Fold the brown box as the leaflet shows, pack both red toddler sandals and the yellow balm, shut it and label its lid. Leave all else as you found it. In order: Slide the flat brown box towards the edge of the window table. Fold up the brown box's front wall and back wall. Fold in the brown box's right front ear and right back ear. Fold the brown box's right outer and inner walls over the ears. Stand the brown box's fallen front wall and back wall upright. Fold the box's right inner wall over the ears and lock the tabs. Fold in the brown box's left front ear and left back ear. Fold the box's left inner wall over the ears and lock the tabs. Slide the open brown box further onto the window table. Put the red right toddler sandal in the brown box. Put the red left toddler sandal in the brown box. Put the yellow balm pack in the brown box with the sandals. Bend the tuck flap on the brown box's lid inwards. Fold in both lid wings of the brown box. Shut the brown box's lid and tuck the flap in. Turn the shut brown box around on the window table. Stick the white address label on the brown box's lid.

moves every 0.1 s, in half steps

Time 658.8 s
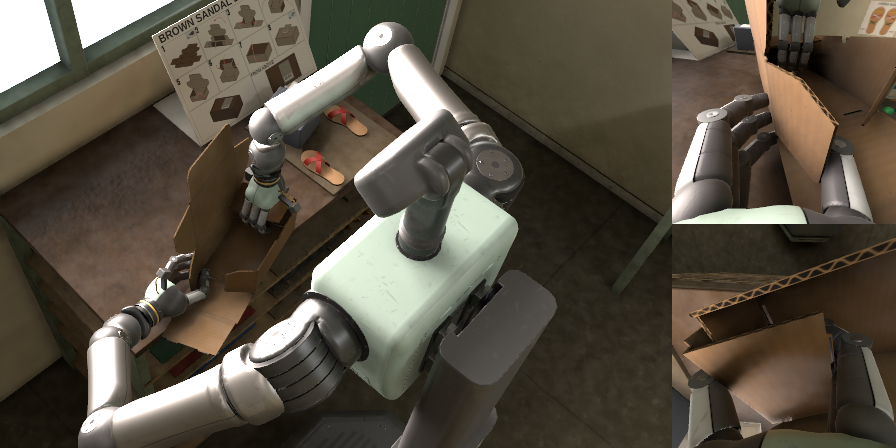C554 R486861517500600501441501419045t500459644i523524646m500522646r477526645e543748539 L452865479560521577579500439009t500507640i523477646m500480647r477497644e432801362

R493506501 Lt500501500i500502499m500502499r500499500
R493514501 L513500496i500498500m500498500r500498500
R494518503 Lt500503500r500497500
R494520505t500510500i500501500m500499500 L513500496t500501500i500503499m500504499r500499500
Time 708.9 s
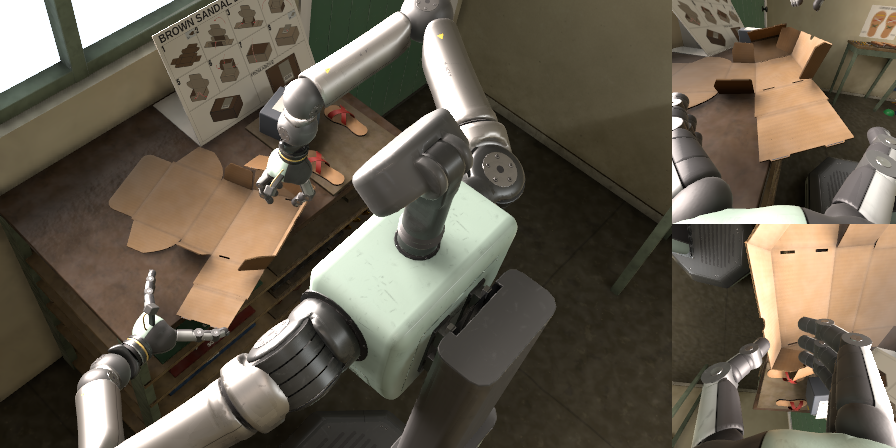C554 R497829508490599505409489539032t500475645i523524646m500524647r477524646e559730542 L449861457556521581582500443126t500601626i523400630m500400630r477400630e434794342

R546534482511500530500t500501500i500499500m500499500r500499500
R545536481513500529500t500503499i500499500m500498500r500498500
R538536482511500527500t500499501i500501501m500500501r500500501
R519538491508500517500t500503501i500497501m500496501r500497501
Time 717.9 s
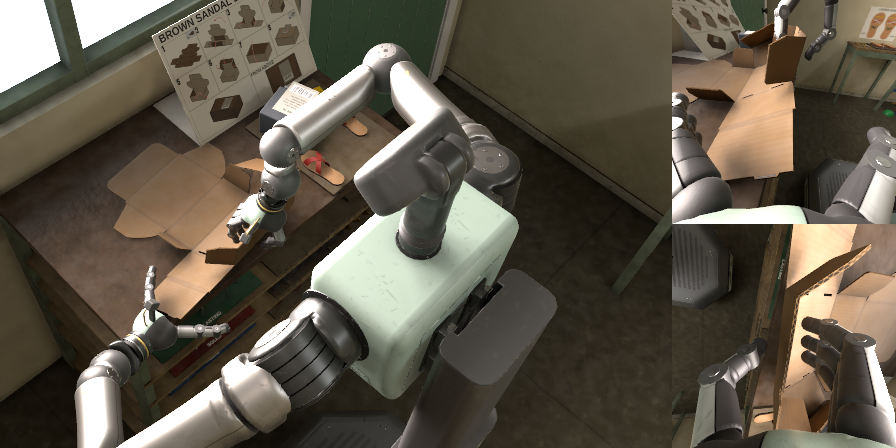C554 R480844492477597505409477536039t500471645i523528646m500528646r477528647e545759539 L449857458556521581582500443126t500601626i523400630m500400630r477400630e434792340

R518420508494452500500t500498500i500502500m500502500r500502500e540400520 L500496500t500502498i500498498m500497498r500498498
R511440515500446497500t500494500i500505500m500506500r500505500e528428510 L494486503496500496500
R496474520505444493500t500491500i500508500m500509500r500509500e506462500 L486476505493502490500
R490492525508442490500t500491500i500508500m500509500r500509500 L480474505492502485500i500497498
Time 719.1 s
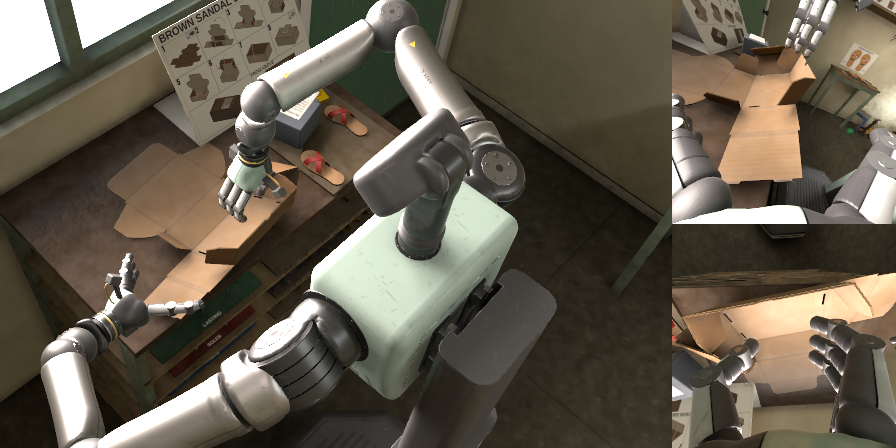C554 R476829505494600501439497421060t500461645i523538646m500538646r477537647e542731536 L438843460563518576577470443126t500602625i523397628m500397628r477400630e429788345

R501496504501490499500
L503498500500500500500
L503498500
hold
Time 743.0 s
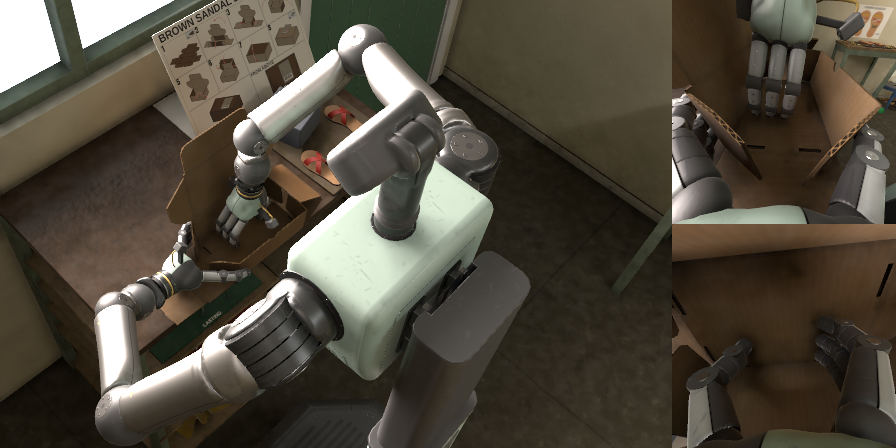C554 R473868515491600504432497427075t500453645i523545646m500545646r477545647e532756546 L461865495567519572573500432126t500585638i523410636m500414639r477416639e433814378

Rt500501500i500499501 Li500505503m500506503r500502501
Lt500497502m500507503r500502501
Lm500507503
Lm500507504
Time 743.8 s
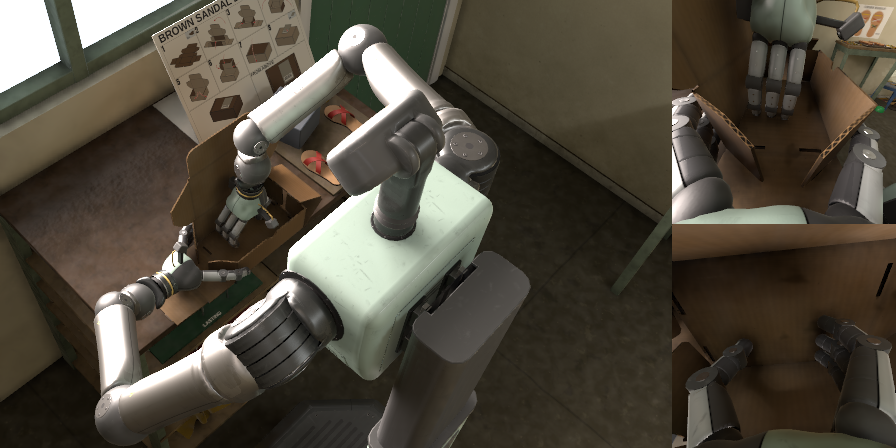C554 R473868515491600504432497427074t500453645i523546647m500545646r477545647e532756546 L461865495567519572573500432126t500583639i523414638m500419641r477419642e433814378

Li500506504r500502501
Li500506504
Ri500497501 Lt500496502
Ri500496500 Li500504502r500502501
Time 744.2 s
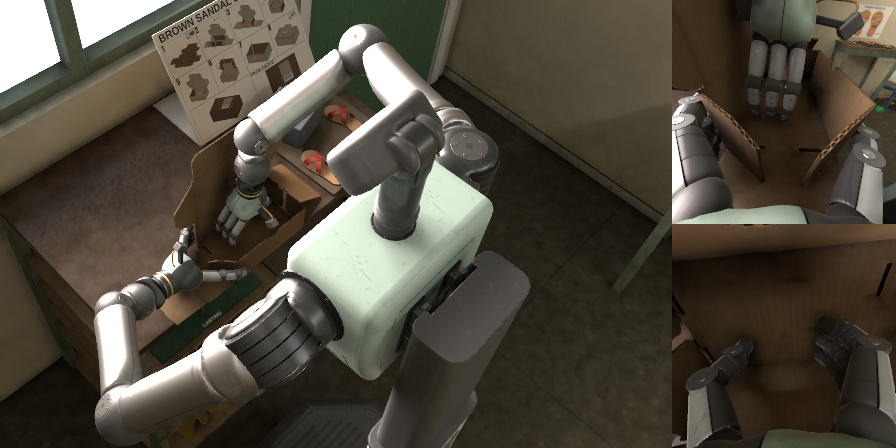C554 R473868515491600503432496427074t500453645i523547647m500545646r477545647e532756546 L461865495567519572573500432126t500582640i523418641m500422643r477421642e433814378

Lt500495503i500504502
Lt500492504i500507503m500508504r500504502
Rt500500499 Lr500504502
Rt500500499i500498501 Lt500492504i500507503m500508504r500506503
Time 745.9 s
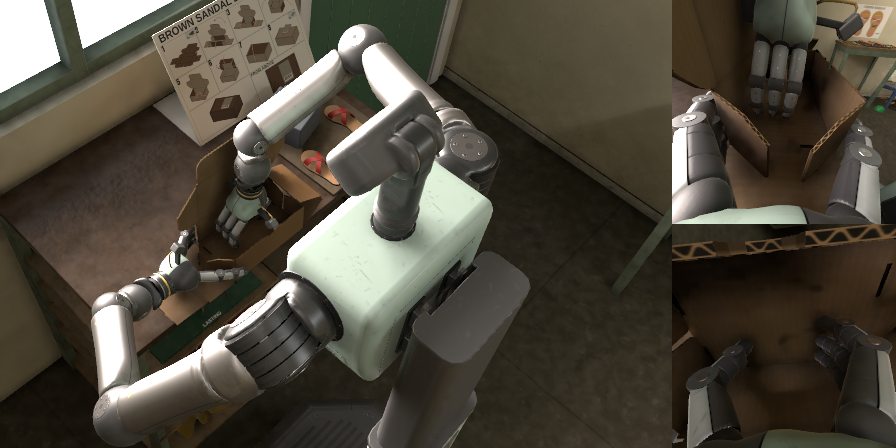C554 R473868515491600504432497427075t500453645i523546647m500545646r477545647e532756546 L459864494567519572573500432126t500581642i523426646m500426646r477426647e433813377

Rt500501500 L512502508503500497500t500489505i500504502m500507502r500509503
L511502506504500496500t500489505i500503502m500505502r500508503
L510502505506500497500i500503502m500504502r500508503
L510504505506500497500t500490505r500507503
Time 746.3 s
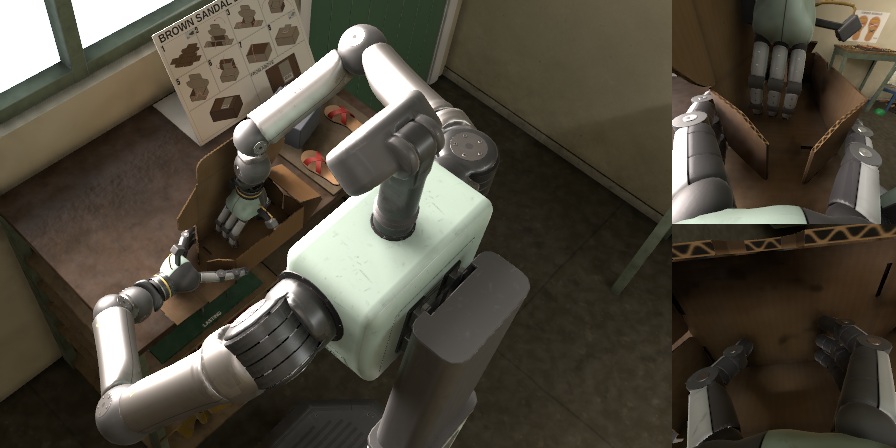C554 R473868515491600504432497427074t500453645i523546647m500545646r477545647e532756546 L460865494567515573573501432126t500582642i523424646m500425646r477425646e434814378

L507502505504500496500i500505502
L507502505504500496500
Lr500508503
L507500505501500499500
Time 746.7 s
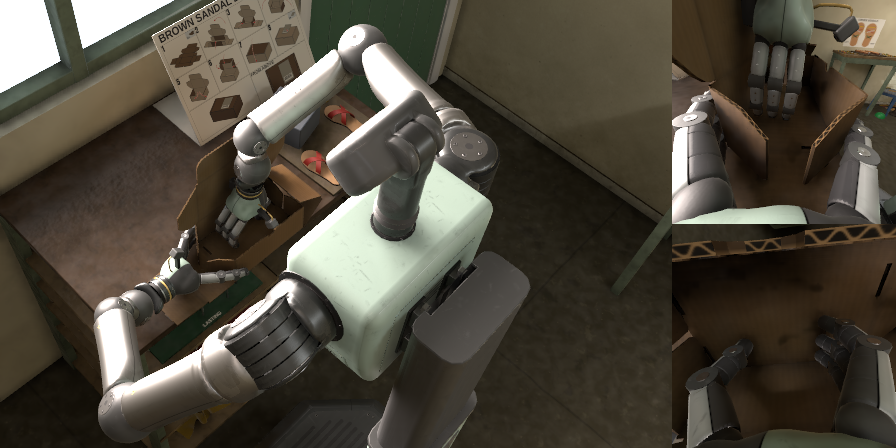C554 R473868515491600504432497427074t500453645i523546647m500545646r477545647e532756546 L460865494567511573573502432126t500582642i523424646m500425646r477424646e434815379

L507500505
hold
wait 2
L508500506503500500500
L508502506504500502500
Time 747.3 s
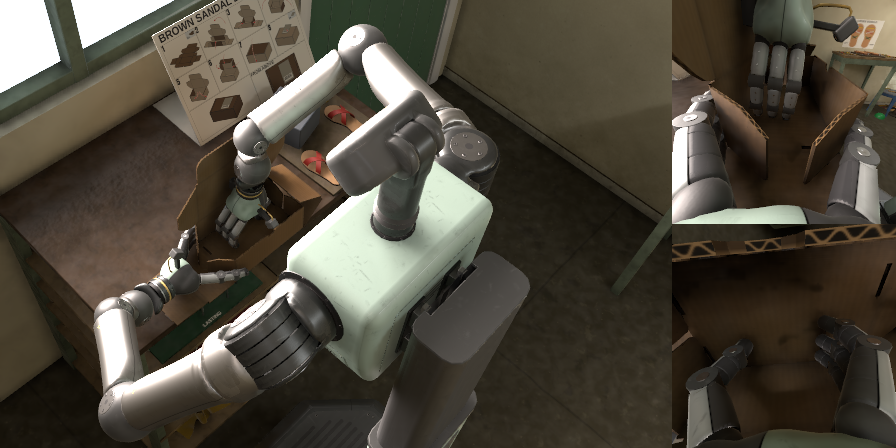C554 R473868515491600504432497427074t500453645i523546647m500545646r477545647e532756546 L460866495568510573573502432126t500582642i523424646m500425646r477425646e434815380

Ri500497500 L507502507504500502500
L507502507504500502500
L507502507504500502500
Rt500500499 L507502507504500502500
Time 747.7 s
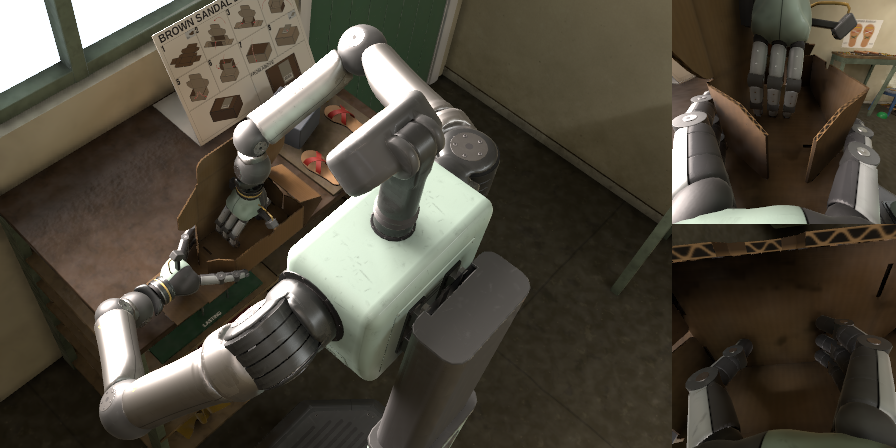C554 R473868515491600504432497427075t500453645i523544646m500545646r477545647e532756546 L460866495568509573573505432126t500583641i523424646m500425646r477425646e435815381

Rt500500499 L508504509504500502500
Rt500500499i500500502 L508502509504498502500
Rt500500501 L507500507503498500500
Rt500500501i500501502
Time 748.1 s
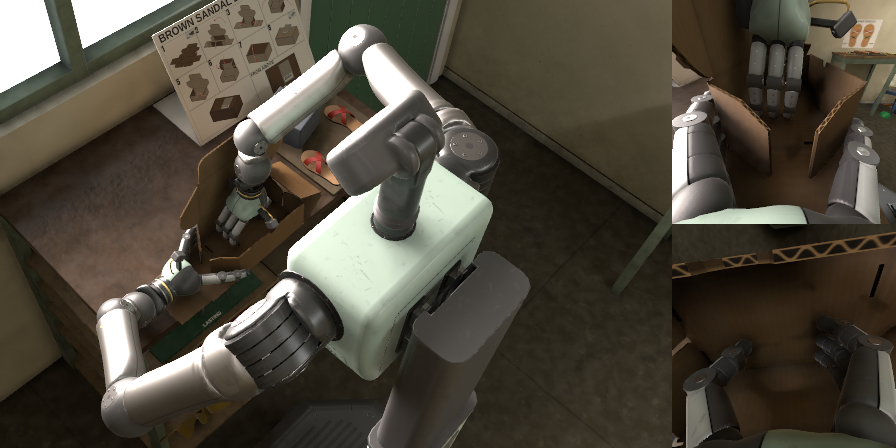C554 R473868515491600504432496427075t500453644i523545646m500545646r477545647e532756546 L460867495568507573573507432126t500583641i523424646m500425646r477427647e435815382

Ri500500502
L503502503
Rt500501501
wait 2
Rt500502501 L504500504t500494503i500503501m500502501r500503501
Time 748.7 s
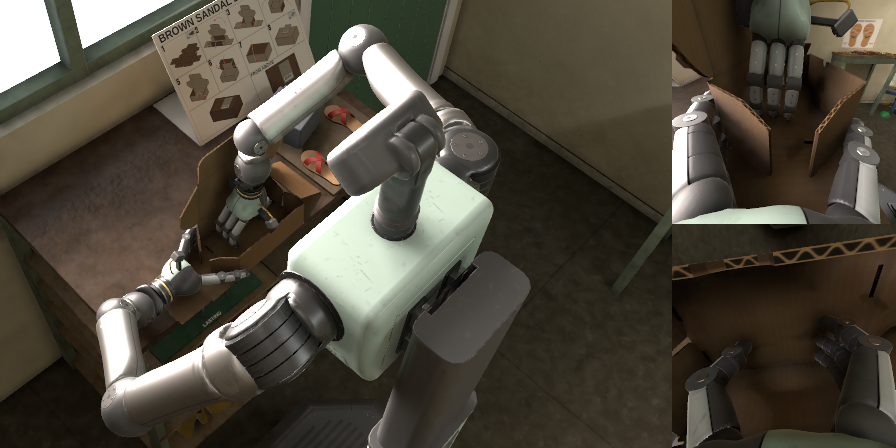C554 R473868515491600504432497427076t500452645i523547647m500545646r477545647e532756546 L460867495568508573573507432126t500583641i523424646m500426646r477427647e435815382

Ri500497501 L507500505t500499500i500500501m500500501r500500501
Lt500501500i500499500m500499500r500499500
Rt500502500 L507500505501496499500t500501500i500499500r500499500
L507500505t500500499i500501499m500500499r500500499
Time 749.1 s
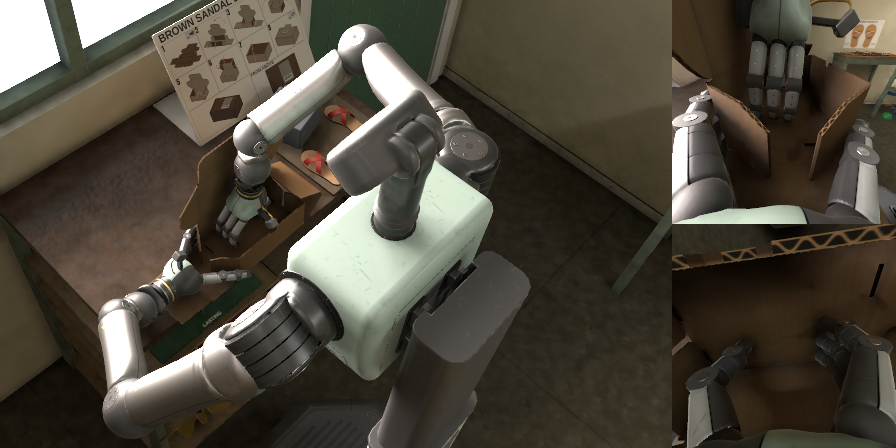C554 R473868515491600504432497427075t500453645i523547647m500545646r477545647e532756546 L461867496567507574574507433126t500587639i523421645m500423646r477424646e436816381

Ri500497501 Lt500499500i500500499m500500499r500500499
L506502503t500501499i500499498m500498498r500498498
Ri500496501 L506502503503500497500t500501499i500499499
L504504502504500496500r500498498
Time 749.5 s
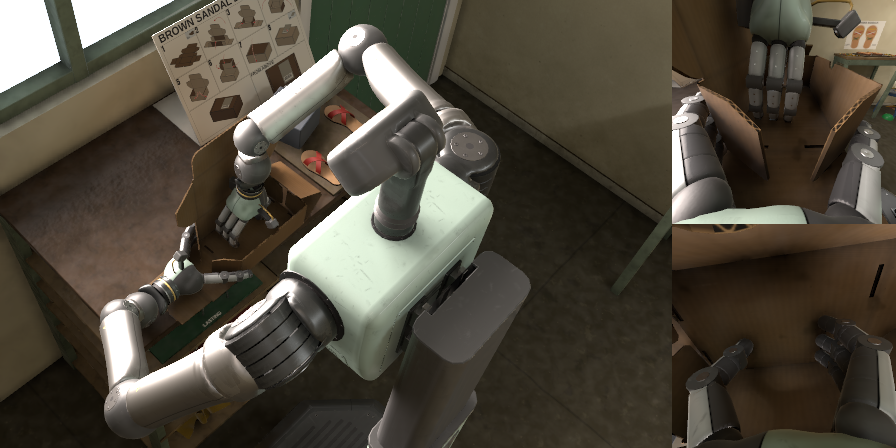C554 R473868515491600504432497427074t500454645i523546647m500545646r477545647e532756546 L461866496567506574574507433126t500589638i523418642m500420643r477422644e436816382

L503504500506500495500t500498501r500499500
L503506500506500495500
L503508500507500493500t500491504i500501500
Rt500500501 L503510500509500492500t500488506i500503501m500502501r500502501
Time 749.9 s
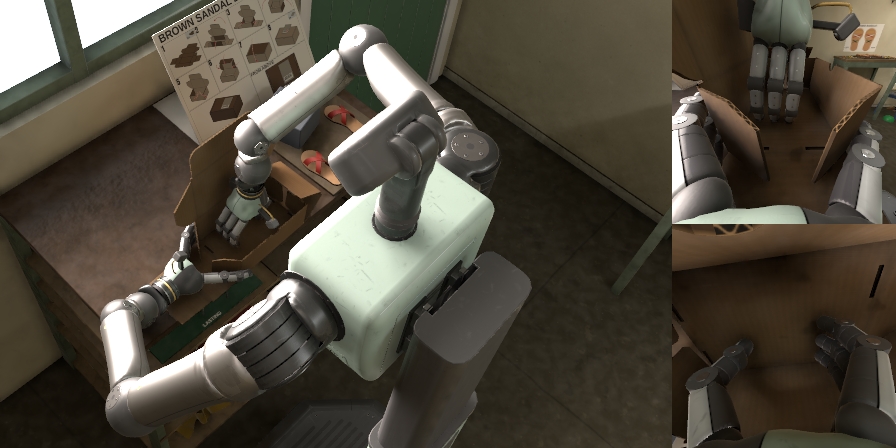C554 R473868515491600504432497427074t500454645i523545646m500545646r477545647e532756546 L461866497567504574574507433126t500587638i523417641m500420643r477421644e436816382

Rt500499500 L503512497509500492500t500485507i500505502m500504502r500504501
Ri500498501
Ri500499501
L503512500t500491505
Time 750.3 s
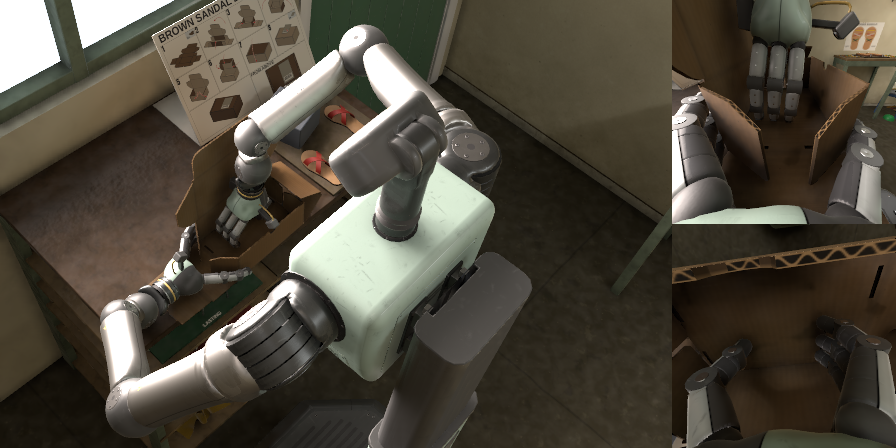C554 R473868515491600504432497427075t500452645i523544646m500545646r477545647e532756546 L461866496567505574574508433126t500582641i523419642m500421644r477424645e436816382

R506516500503502497500t500501500
hold
hold
Lt500494503i500501501m500501500r500499500
Ri500500501 Lt500495502
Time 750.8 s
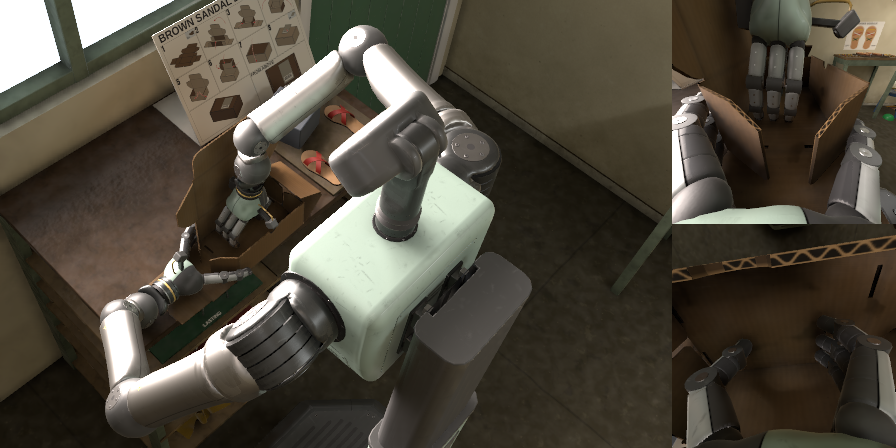C554 R473868515492600504431497428075t500453645i523545646m500545646r477545647e531756546 L461867496567506574574508433126t500583641i523419642m500421644r477423645e436816382

Lt500497502i500500501m500499500
Ri500500502 Lt500499501i500501500m500500501r500501500
Rt500501501 L503512497t500499500m500500501
L503512494510500488500t500499500i500501500m500501500r500500501
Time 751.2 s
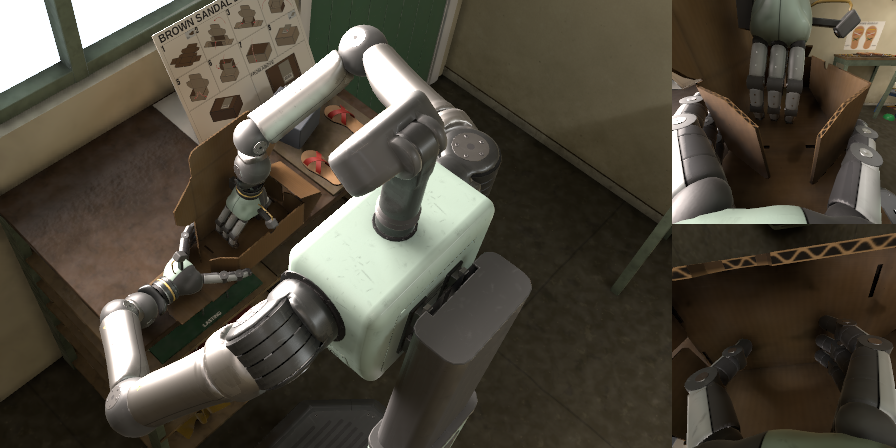C554 R473868515491600503431497428075t500453645i523548647m500545646r477545647e531756546 L461867496567506574574508433126t500585639i523418641m500420643r477424645e436816382

R507512502t500503500i500497501m500498500r500498500 L505514493t500499500m500500499r500499500
R508492503503498497500i500496500
R507466505502496496500 Lt500498502i500499500m500503502
R504442504502496496500t500501500i500501499 Lt500494504i500502501m500505503r500502501
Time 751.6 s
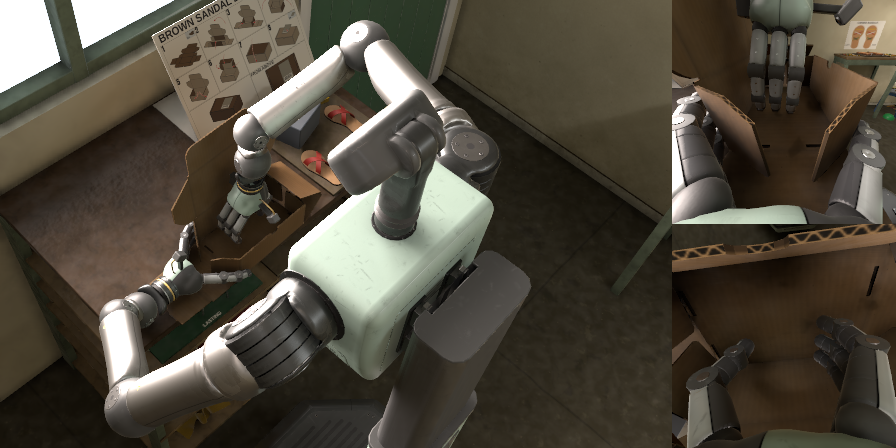C554 R474865515493600503432498427071t500455645i523545647m500544646r477544647e532754546 L461867496567506574574508433126t500587638i523416640m500420643r477423645e436816382

R506436503499496496500t500506500i500499500m500496500r500496500 Lt500490505i500504502m500507503r500504501
R513434505493498498500t500501500i500499500m500498500r500499500 Lt500491504i500504502m500506503r500503501
R522430510490500501500t500504500i500495500m500496500r500496500e543454518 Lt500494503i500502501m500504502r500501500
R526430514489500502500t500503500m500497500r500496500 Lt500498501m500502501r500499500
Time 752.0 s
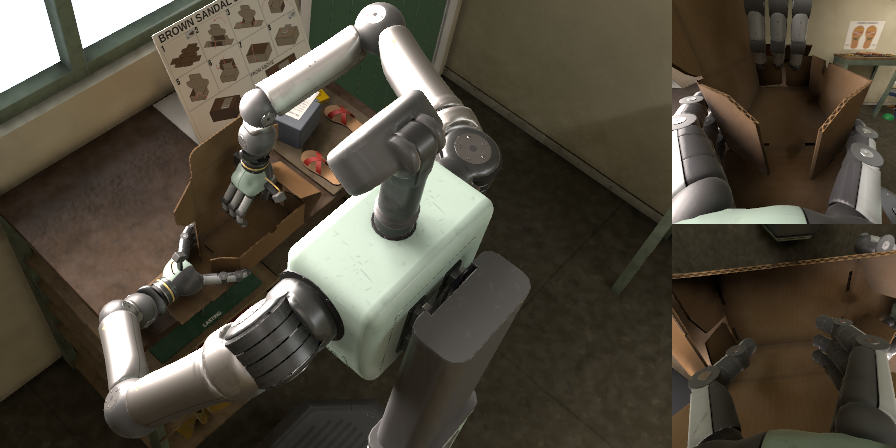C554 R478848517493600498433494426065t500458645i523543647m500541646r477541647e539745549 L461867496567506574574507433126t500584640i523417641m500421644r477425645e436816382

R525430512489498502500i500495500m500497500 Lt500499501i500499500
R524430511487500501500t500504500i500498500r500498500 Lm500502501r500499500
R525434512486500502500t500512498i500494499m500493499r500494499
R533454527481500512500t500501500i500499500m500499500r500499500 Lt500498501
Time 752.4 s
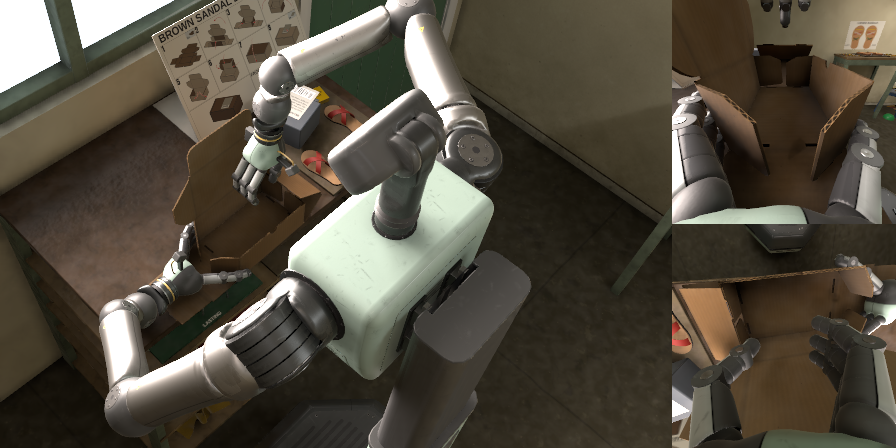C554 R483833520490599488434485426054t500464644i523538646m500536646r477537646e552738553 L461867496567506574574508433126t500586639i523415641m500420644r477423645e436816382

R543478544475500520500t500498500i500499500 Lt500498501i500501500m500502501
R550490552472500523500 Lr500499500
R547492552473500524500 Lt500499501
R544490552473500524500
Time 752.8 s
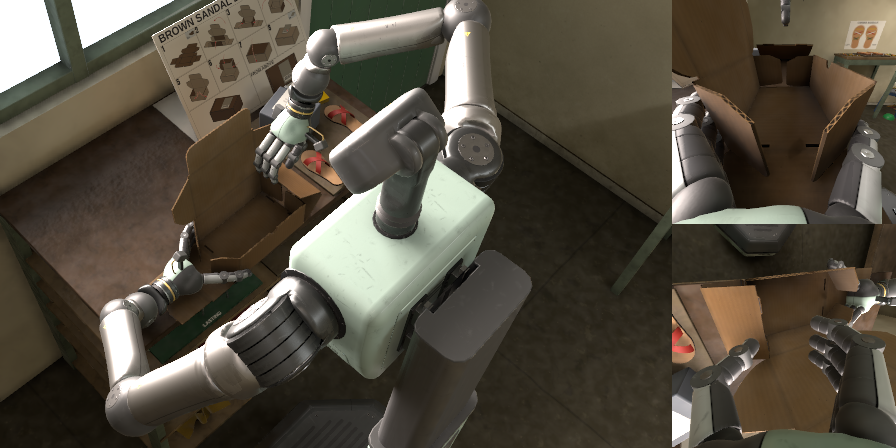C554 R493831531473591469439459432059t500461645i523538647m500537646r477537647e581743556 L461867496567506574574508433126t500587638i523415640m500420643r477422645e436816382

R544494549473500524500 L505512493513500488500t500497502r500501500
R542514546475500523500 Lt500497501
R540536544478500520500e550526487
R540546544481500518500e532518490 Li500501500r500499499
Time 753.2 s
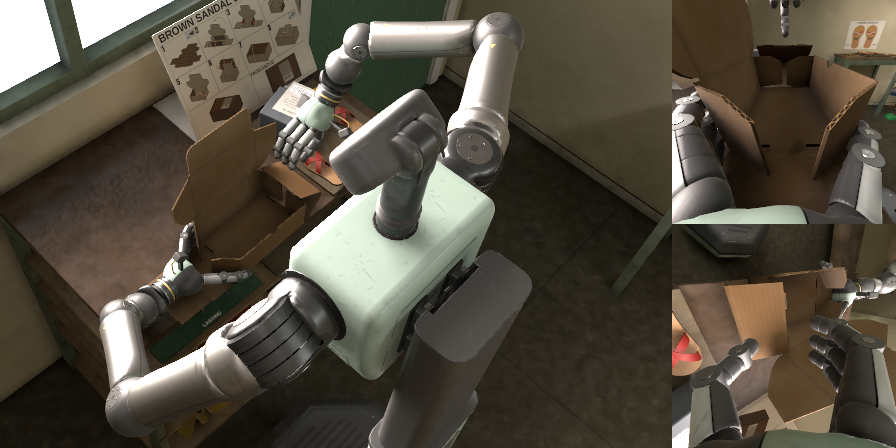C554 R502835541459578453448438441060t500461645i523538647m500538646r477537647e598749553 L461867496567506574574508433126t500587638i523415640m500420643r477423645e436816382

R538542541482500516500e520520492 L506514495t500496502i500502501m500504502r500501500
R522526524488502511500 Lt500493504i500503502m500505502r500502501
Lt500490506i500504503m500507503r500504502
R500500497
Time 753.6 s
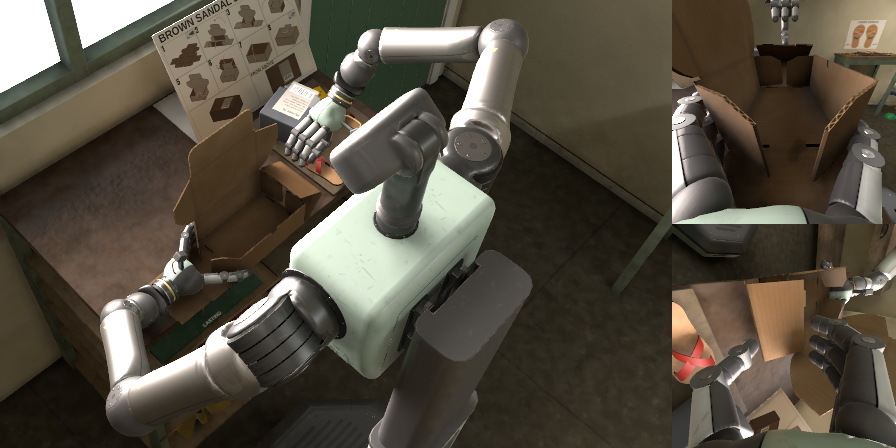C554 R506840546454572448452431447060t500460645i523538647m500538646r477537647e601752552 L461867496567506574574508433126t500585639i523417641m500421644r477424646e436816382

Lt500491505i500504502
Lt500494503i500502501m500504502r500501501
R497504500 Lt500497501i500500499m500502501r500499500
R494526497497498500500t500501500i500499500m500499500r500499500 Lt500498501
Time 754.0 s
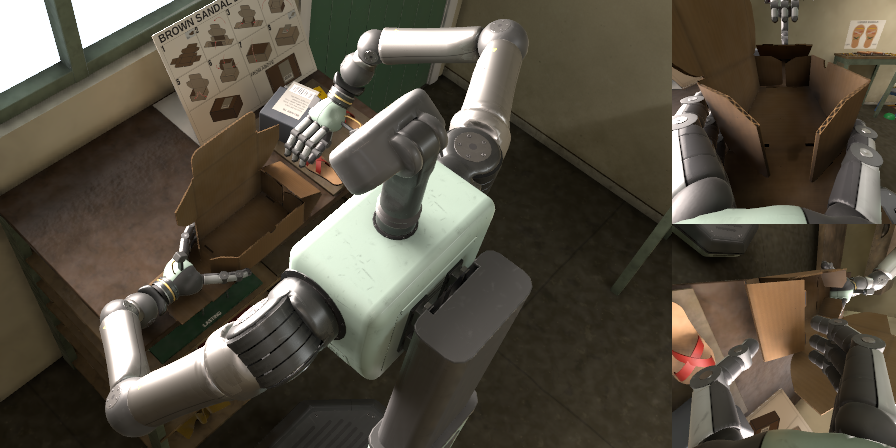C554 R506841546454572448452431447060t500460645i523538647m500538646r477537647e601752552 L461867496567506574574508433126t500584640i523418641m500422644r477424646e436816382

R492552494496498501500 Lt500499500i500499499r500500499
R490564492497500503500 Lt500499500m500501500r500500499
R489558491t500502500i500498500m500499500r500498500 Lt500499501i500499500
R482532481499500501500t500505500i500495500m500495500r500495500 Lt500498502m500502501
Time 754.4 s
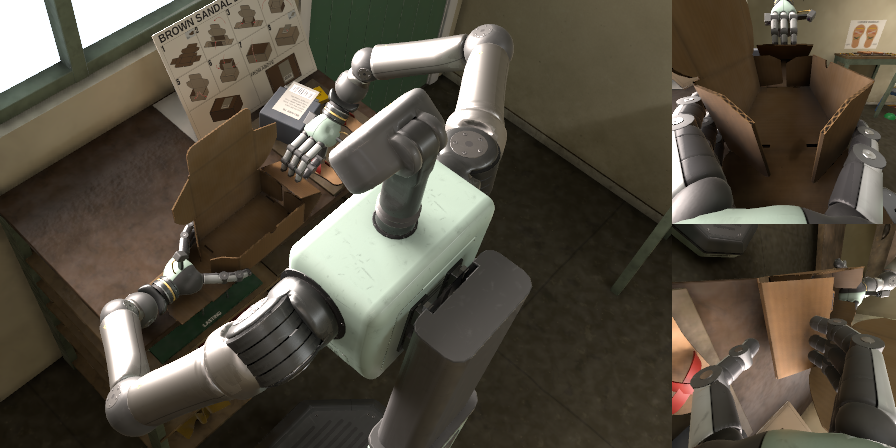C554 R504853544454570446453429448058t500461645i523537647m500537646r477536647e596757553 L461867497567506574574508433126t500586638i523415640m500421643r477424645e436816382

R476506471 Lt500494503i500503501m500504502r500501501
R470494465t500505500i500495500m500495500r500495500 Lt500492504i500504502m500505502r500502501
R472494466i500498500m500499500r500498500 Lt500493504
R478494476503500500500t500511498i500495499m500495499r500495499 Lt500494503m500505502
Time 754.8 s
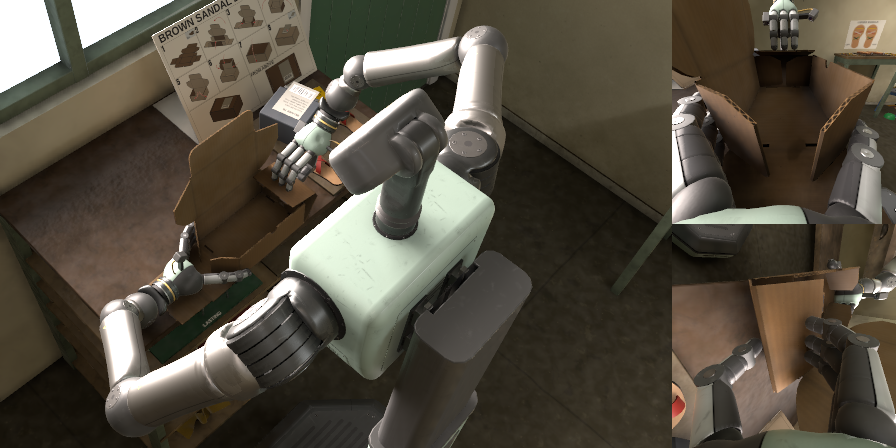C554 R498853537454570446453429448049t500466645i523532647m500532646r477532647e593759554 L461867496567506574574508433126t500585639i523417641m500422644r477425645e436816382

R488494487t500519495i500491498m500491498r500491498 Lt500493504i500503502m500505503r500502501
R491494490501500499500t500524492i500488497m500488497r500488497 Lt500494503i500502501m500504502r500501501
R492496491t500518494i500491498m500491498r500491498 Lt500497502i500501500m500503501r500499500
R491494490501500499500t500512497i500491499m500491499r500491499 Lt500498501i500499500m500502501
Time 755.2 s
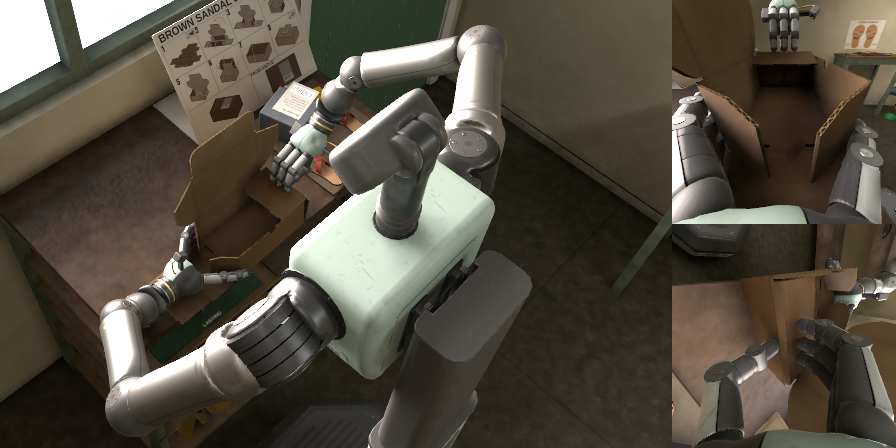C554 R496852536454571447452430447017t500486639i523521644m500521644r477521644e592758554 L461867496567506574574508433126t500584640i523418641m500422644r477424645e436816382

R492494488t500503501i500495500m500495500r500495500e493490501 Lt500499501
R492494488501500499500t500498503i500497501m500498501r500497501e490490504 Li500499500m500501501
R492496491503500497500t500487507i500504503m500504503r500504503e493496501 Lt500499501r500499500
R495498494t500485506i500504502r500505502 Lt500498501
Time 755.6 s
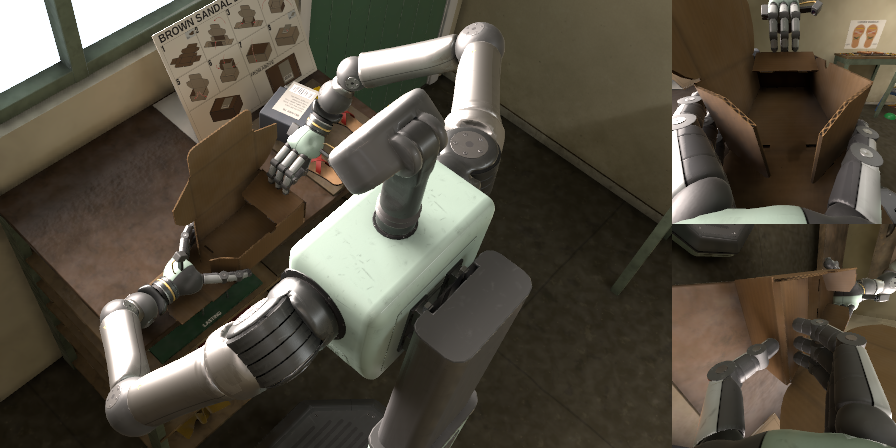C554 R495851534455572448451431446020t500482643i523520646m500520646r477519646e591757554 L461867496567506574574508433126t500586639i523415641m500420644r477423645e436816382

R496498496t500486505 Lt500498501m500502501
Rt500490502
Rt500494501
Lt500498501
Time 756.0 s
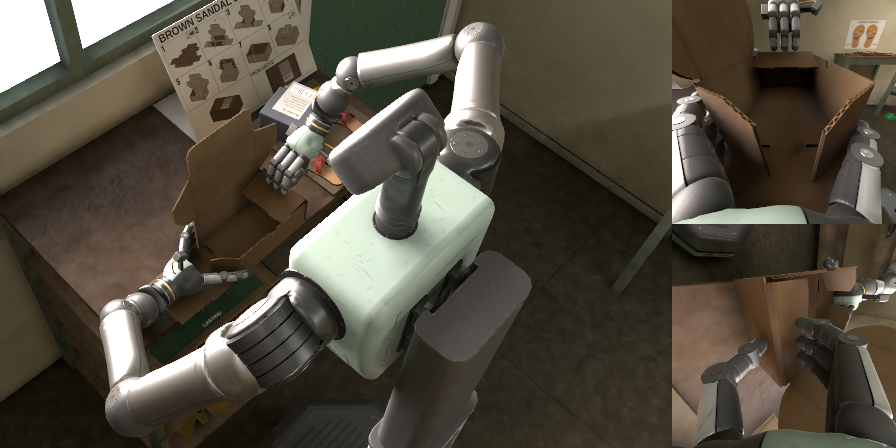C554 R495851534455572448452431446034t500470646i523521646m500522647r477522646e591757554 L461867496567506574574508433126t500587639i523415640m500420644r477422645e436816382

Rt500500501
R497500497t500502500
Rt500504499 Lt500498501r500500499
R496498498t500505499
